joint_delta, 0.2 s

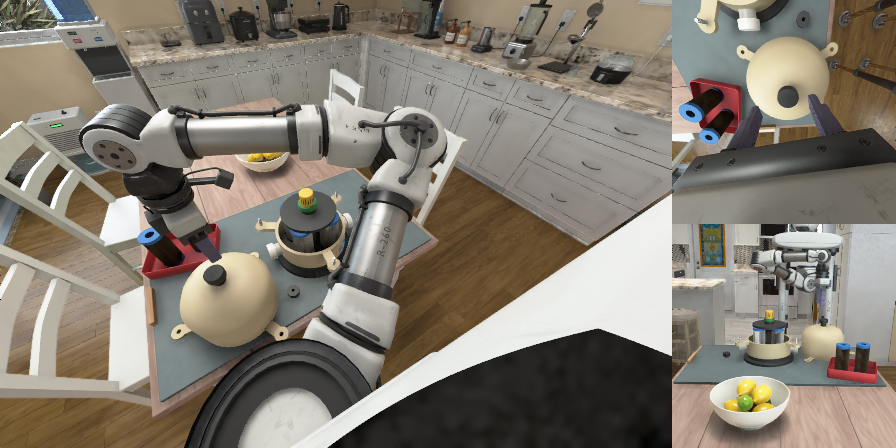R joints 56 110 -71 125 116 -93 -30, 592 75 287, 1 -1 -100, -97 -23 -1, 65. Torso joints 623. Base. Head -27 49. Camera 239 -35 652, 58 -30 -75, -45 -89 0

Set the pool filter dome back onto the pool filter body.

R469484453530463540521500 B500500500 E500500
